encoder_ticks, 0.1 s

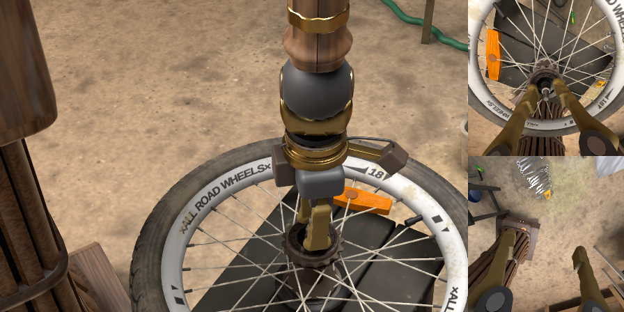R joints 141 0 0 102 0 -38 0, 475 -239 823, 0 0 -100, 0 -100 0, 100. L joints 120 20 -14 119 -57 3 -79, 326 375 636, 0 0 -100, 93 -38 0, 26. Torso joints 253. Camera 826 40 1318, -66 32 -69, 48 87 -6
3650,2048,2048,3205,2048,1613,2048,100,3418,2273,1890,3407,1394,2083,1155,26,253

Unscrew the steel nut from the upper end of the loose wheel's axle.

3650,2048,2048,3205,2048,1613,2048,100,3420,2274,1891,3407,1397,2081,1158,0,253
